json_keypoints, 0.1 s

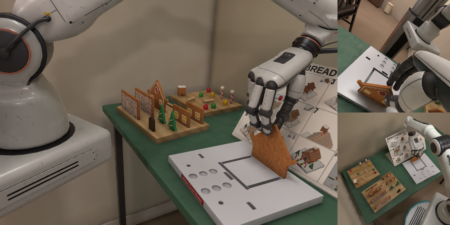R 481 -367 916, -3 2 -100, -87 49 3, 19, tips 21 46 177, 34 87 178, 9 87 178, -14 57 90, -31 57 81. Base. Camera -154 -515 1181, 74 55 -37, 61 -80 3
{"arm": {"points": [483.9, -369.3, 1036.0, 498.0, -376.3, 915.4, 463.8, -356.9, 916.8], "thumb": [21.2, 46.0, 176.7], "index": [34.1, 86.6, 178.1], "middle": [8.8, 86.8, 178.0], "ring": [-14.0, 57.2, 90.4], "little": [-31.2, 57.2, 81.1]}, "base": [0.0, 0.0, 0.000]}

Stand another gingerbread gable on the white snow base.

{"arm": {"points": [488.5, -355.6, 1069.4, 502.4, -362.6, 948.8, 468.1, -343.1, 950.2], "thumb": [21.3, 45.7, 176.8], "index": [34.1, 86.0, 178.2], "middle": [8.8, 87.1, 178.0], "ring": [-14.0, 57.1, 93.4], "little": [-30.2, 57.2, 82.5]}}
